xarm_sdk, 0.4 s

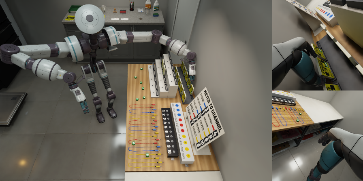R 579 -308 1097, 0 0 -100, 100 0 0, 119, tips 21 -14 152, 30 130 154, 6 130 155. L 687 791 963, 9 12 -99, -88 47 -2, 50, tips 21 -10 153, 21 -107 154, 9 -54 93. Base. Camera 1521 -386 2194, -58 35 -73, 51 86 1
right.set_servo_cartesian([578.7, -307.8, 1097.2, 180.0, 0.0, 89.9])
right.set_gripper_position(850)
right.move_thumb(21.3, -13.6, 151.9)
right.move_index(30.0, 129.6, 153.6)
right.move_middle(5.7, 130.2, 154.5)
left.set_servo_cartesian([687.4, 790.6, 962.5, -179.0, 8.6, -117.6])
left.set_gripper_position(358)
left.move_thumb(21.1, -10.0, 153.3)
left.move_index(21.0, -106.6, 154.5)
left.move_middle(8.7, -54.4, 92.9)
base.move(0.0, 0.0, 0.0)

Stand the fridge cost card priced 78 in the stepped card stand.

right.set_servo_cartesian([578.5, -307.8, 1097.1, 180.0, 0.0, 89.9])
left.set_servo_cartesian([687.4, 790.6, 962.6, -179.0, 8.6, -117.6])
left.set_gripper_position(217)
left.move_thumb(22.1, -26.0, 152.3)
left.move_index(22.9, -88.8, 153.5)
left.move_middle(8.7, -53.4, 88.9)
base.move(0.1, 0.1, 0.0)
